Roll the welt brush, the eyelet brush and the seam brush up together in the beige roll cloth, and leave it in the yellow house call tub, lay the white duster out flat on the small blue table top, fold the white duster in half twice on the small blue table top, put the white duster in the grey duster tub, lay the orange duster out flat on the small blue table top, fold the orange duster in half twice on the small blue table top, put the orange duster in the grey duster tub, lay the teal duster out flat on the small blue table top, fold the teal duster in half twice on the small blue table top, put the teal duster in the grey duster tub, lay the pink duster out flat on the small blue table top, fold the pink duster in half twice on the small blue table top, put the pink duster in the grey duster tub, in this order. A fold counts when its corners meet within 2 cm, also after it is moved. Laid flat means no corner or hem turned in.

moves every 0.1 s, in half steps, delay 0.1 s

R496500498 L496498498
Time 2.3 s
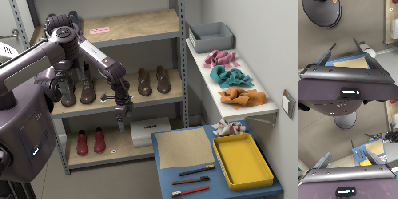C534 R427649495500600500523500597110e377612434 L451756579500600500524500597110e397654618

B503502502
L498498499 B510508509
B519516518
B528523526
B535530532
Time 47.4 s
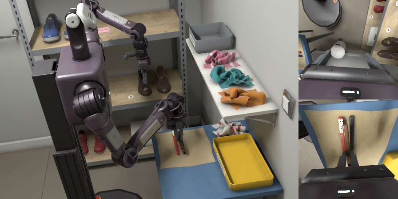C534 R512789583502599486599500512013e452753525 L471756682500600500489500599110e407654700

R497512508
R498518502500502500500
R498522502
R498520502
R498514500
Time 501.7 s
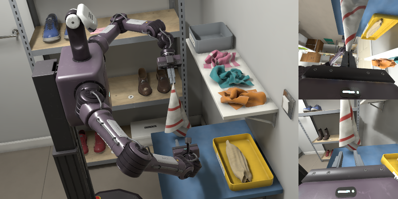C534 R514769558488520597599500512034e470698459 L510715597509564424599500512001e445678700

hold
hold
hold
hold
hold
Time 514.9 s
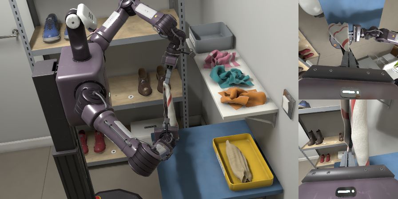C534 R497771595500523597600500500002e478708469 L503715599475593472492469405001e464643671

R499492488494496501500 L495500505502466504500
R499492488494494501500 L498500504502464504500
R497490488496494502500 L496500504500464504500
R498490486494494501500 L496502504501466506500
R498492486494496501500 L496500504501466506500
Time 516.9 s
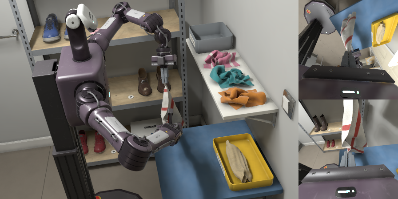C534 R499761577489550586599503511002e471690458 L500718603499587452595486472001e450661693

R499486478486500498500 L494504503490470515500
R499486478486500498500e496474496 L494504503490470517500
R499488478486498498500e496478498 L494506503490470517500
R499486478484498498500 L494506503488470517500
R499486478484498496500 L494506503488470517500
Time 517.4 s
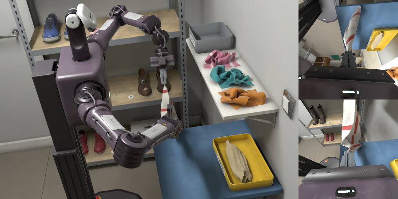C534 R499757570490562578599502511002e468684456 L499720604501582443600501502001e445667698

R498484480484498496500 L494504503488472517500
R496484479484498498500 L492504503488472517500
R496484479484500498500 L494504501488472517500
R498484482484500496500 L494506501488472517500
R500484484484498496500 L494506501488472517500
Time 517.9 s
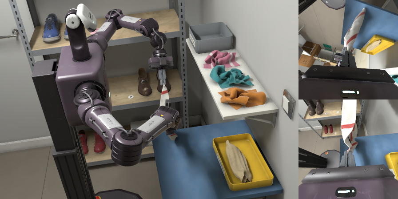C534 R499753565492573568599501511002e466680455 L498722605505575435594518528001e438673702

R498482486486498498500 L494504501488474517500
R497482488486498498500 L494504501486476516500
R497480490484498498500 L494504501486476518500
R497478492484500496500 L492504503487476521500
R497478492484500496500 L492504501489478523500
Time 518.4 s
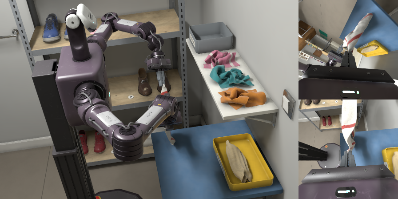C534 R499748562493582557599500512002e468676457 L497723605509568427580539546001e431678704

R497478490484500498500 L492506499489480525500
R499476490484500498500 L492506501489480527500
R497476492486500498500 L492504501489480527500
R497476492486500498500 L492504501489482529500
R497476492486500498500e514468518 L492504499489482529500
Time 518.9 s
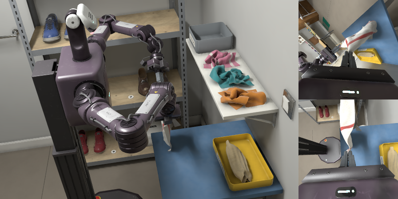C534 R499742559495589545599500512002e472671460 L495725605506562422557562553001e428680705

R497476492486498498500e514468518 L492504499491480529500
R497476492484498498500 L492504501491480527500
R499476494486500498500 L492502499491482527500
R497476494486500498500 L492502499491482529500
R497476492486500498500 L494504499491480529500
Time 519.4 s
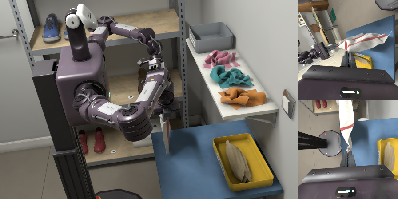C534 R499735557496595532599500512002e475663465 L493726606504556417528579555001e425682706

R497476492486500498500 L494504501491480529500
R499478494488500499500 L492502499493482527500
R499478494488500499500 L494504499493482525500
R497480494490500499500 L494504499493484521500
R496484496492500499500e502472518 L494502499496486520500
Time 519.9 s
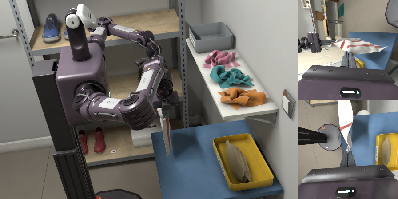C534 R498729556497598521599500512002e478657470 L492727606506551414497586551001e422683706

R498490496494500499500e498472516 L496500500498490514500
R498492496496500500500e499480510 L496500500499494508500
Re499490506
hold
hold
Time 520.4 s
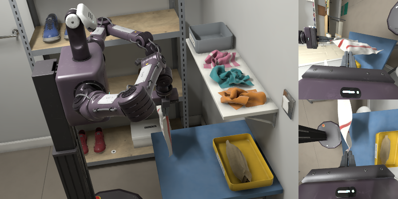C534 R498728555497598517599501512002e477652472 L492728606507550414488586549001e421684706

hold
L498498498
hold
L500498496
hold
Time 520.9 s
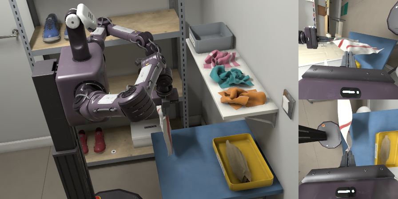C534 R498728555498598518599500512002e477652472 L492728606507550414488586549001e421683706

L498498498
hold
R496498498
hold
hold
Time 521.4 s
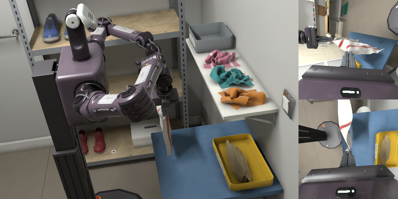C534 R498728555498598518599500512002e477652472 L492727606507550414488586549001e421683706

R498500498
hold
hold
hold
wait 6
R475500491501500506500 L474498495497500508500
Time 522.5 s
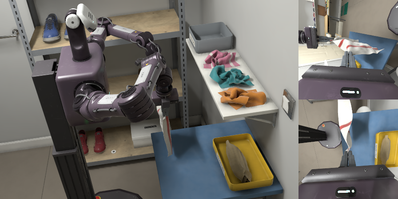C534 R498728555498598518599500512002e477652472 L492727606507550414488586549001e421683706

R450500482504500515500 L451500490494500517500
R435500474508500519500 L433502488491500521500
R429502471508500521500 L427506487493500525500
R437516474510500519500 L435516486495500528500
R452530480510500515500 L451530488497500526500
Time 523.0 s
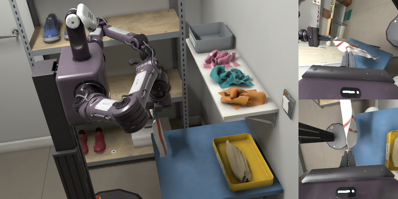C534 R484729549484596523598514512002e469660462 L478729603498546411472585544001e413684706

R469542486509500511500 L469542492498500520500
R483548492505500507500 L482548496498500516500
R490554497e504516498 L490554499499498512500
R494560499 L494560499501496508500
R496564500 L494566499501496506500e528506501
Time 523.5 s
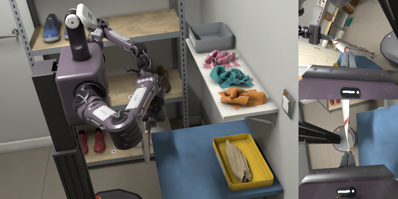C534 R478742547477593528597521512002e468667458 L472742602492543410458581542001e416686706

R496566500500502500500 L496568500501496506500
R498566498 L498566500502496504500
R500566498 L498568500504496504500
R500566500500500496500 L500566500502496504500
R502566500501500494500 L502566500502496504500
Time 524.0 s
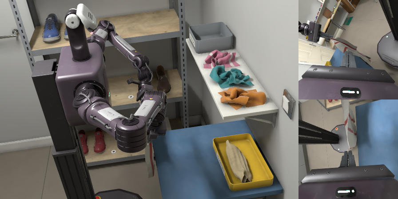C534 R478761547477593528597521512002e473674460 L471761602493544410453578541001e425690705

R506564499501500494500e517518510 L504566500502496504500
R508562499501500492500e517518512 L506562501502494502500
R510558501501500492500e517522512 L510558501502494502500
R514556502501500490500e511532505 L514556502502494500500
R526556503503500488500e509538505 L526554501504492498500
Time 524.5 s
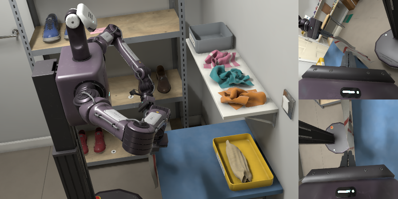C534 R481779547483594529598514512002e477681463 L474778602495544410449576540001e433696703

R538554504504500486500 L540550503504490498500
R548544506501500488500 L550542506502490498500e534522484
R554534506501500490500 L554532506502490498500e532514486
R558522507501500492500 L556522507502490498500
R558514507501500494500 L558514507502490500500
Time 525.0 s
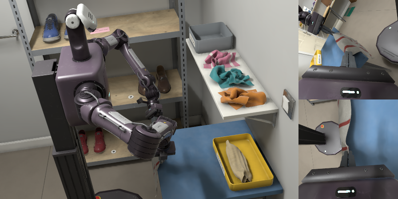C534 R493791549493595530599504512002e481686467 L486790603504546411446576537002e441702699

R562508507501500494500 L562508507500490502500
R566506508 L566506508500492502500
R566506508500500496500 L566506508502492502500
R566504508501500494500 L566504508504492502500
R568504508503500492500 L566502506504492502500
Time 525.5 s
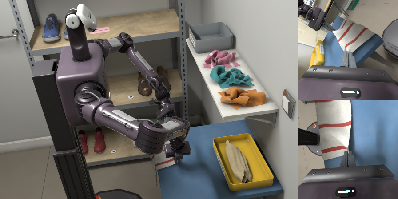C534 R511794551496595531599500512002e487687473 L505793606510547412442574534002e448706694

R568504508505500493500 L568502506505492505500e527518477
R566504506505500493500 L568504508507492507500e525524475
R564502506505500491500 L564502508507494505500e525524473
R556502507503500492500 L554502506506496503500e525522473
R548500506503500492500 L546500505502496500500e523520475
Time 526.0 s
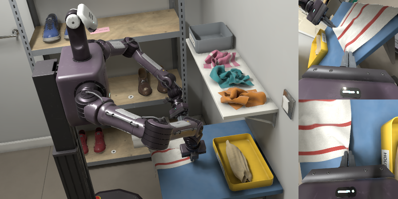C534 R530795553503594534599493512002e491688479 L523794608513552416437570534001e455711688

R542502505505500491500 L542500505502496498500e519518476
R538502504505500491500 L540500503503496494500e519516476
R536502504505500491500 L536500502503498492500e519512478
R532502504503500492500 L530502504503498492500e518506482
R522502503503500494500 L522500503503498494500
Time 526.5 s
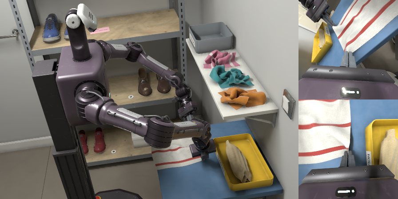C534 R541796555510592538598485512002e492690482 L535795609517553417439572534001e459714683

R514500502 L514498502500498496500
L506498501
R500500500500500498500
hold
hold
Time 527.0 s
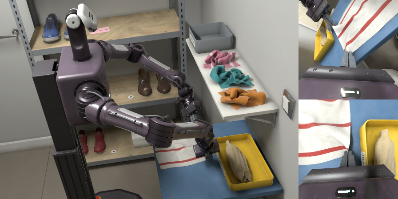C534 R544796555512591539598482512002e492690482 L538795609519553418440573533001e460714682

hold
hold
L498498502
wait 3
R502500496 L502498500
R507502493500500502510 L508498503502502498510
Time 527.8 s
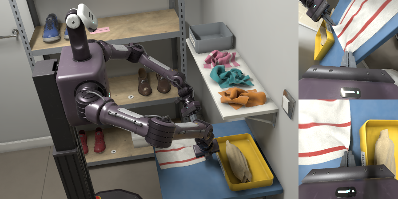C534 R544796555512591539598482512002e492690482 L538795610519553418440573533001e460714682

R507502493500500502504 L506498503502502498505
R505500495500500500506 L502498500500500500506
R502500498 L500498500
L500496500500500500506
R502498500
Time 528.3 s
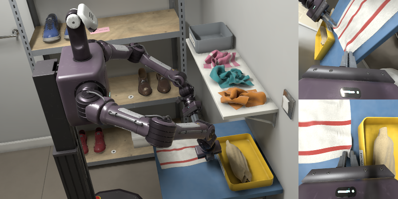C534 R546797554511591539598483512011e493691483 L539795610519554418441573534008e461714682

R504498498500500500506 L498498502500500500503
R504498496 L500496502
R502498496 L500498504500500500503
R502498496 L500496504
R502498496500500498504 L499496506
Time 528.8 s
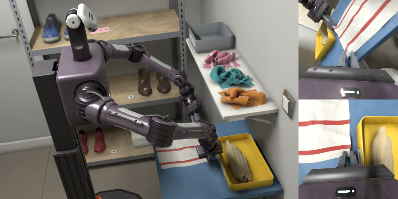C534 R547797553511591539598483512012e493691483 L540794611519553418441573534014e461714682

R503490494 L498492514
R503480490 L497486522500500500503
R503472488 L497482526
R503470488500500500503 L497482524
R501476490 L498484516502500498500
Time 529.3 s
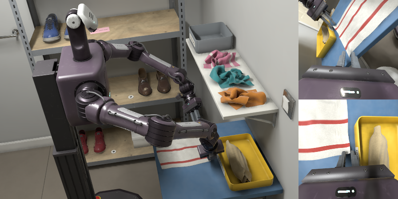C534 R549793551512591539598483512019e492688481 L540792616519554418441573534017e459712684

R498482496 L497484506502502496503
R494488497498500502500 L492486499507506493500
R490490497 L488488501511510489500
R488490497496500502500 L486488500514516486500
R487490494496502502503 L484488500518518484500
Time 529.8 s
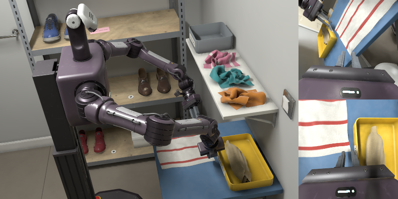C534 R548789550510592538598484512019e491686480 L538788618518558420448574542020e459707687

R484492496496502502500 L482488500520520482500
R485492494494500501504 L480490502520522480503
R482492496494500501500 L482490500521522478500
R482494496494500501500 L482490500521522478504
R484494496496500502500 L480492502520522480500
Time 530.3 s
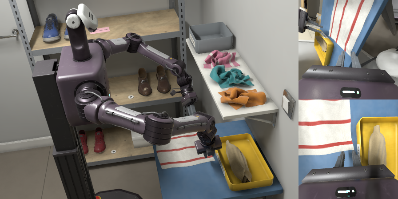C534 R544787549510594533598486512023e491684479 L534785618515569429473572564020e458701690

R484496496496502504500 L480492502520524482505e508472501
R483496494494502503500e505490509 L482492500520524482500e508472499
R482496496494500501503 L484492500518524480500e510478499
R482496496494500501500 L482496502518524482500e506482499
R480496496494500503504 L482496502520524482500
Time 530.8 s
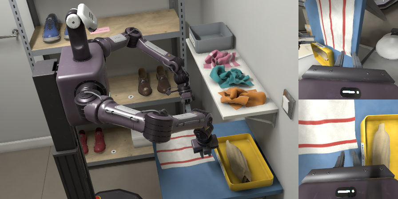C534 R540786547508596528599488512023e491681479 L529784618514579440501560580025e459694691

R482494498494500501500 L482494500518526484500
R482496496494502501500 L480496500518528486503
R482498496494502503500 L482498500518528486500
R482498496494500503500 L482498500516528488504
R482498496494500501500 L480500498515530492500
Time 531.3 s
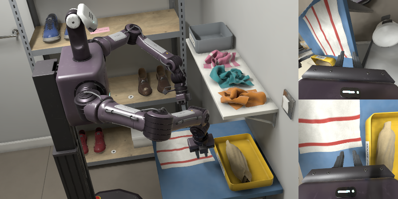C534 R536785547506597522599492512027e491680480 L525783618512586451531543585025e460690690

R482496498494500501503 L482500496515532494500
R480498498494500501500 L483500494515532494500
R482498498494500501504 L485500494515532494500
R482498500494500503500 L483500492515534496500e531480473
R482498500494500503500 L483500492515532496500
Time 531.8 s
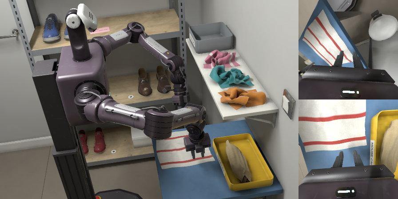C534 R531785546504599516599494512031e492679481 L520784617504592461558529576029e466685686

R482498500494500501500 L485500490515532494503
R482498498494500501500 L485500490517532496500
R482498500494500501500 L485500490517532496500
R482498500494500501500 L487500490515532496500
R482498500494500501500 L487498490515532496500
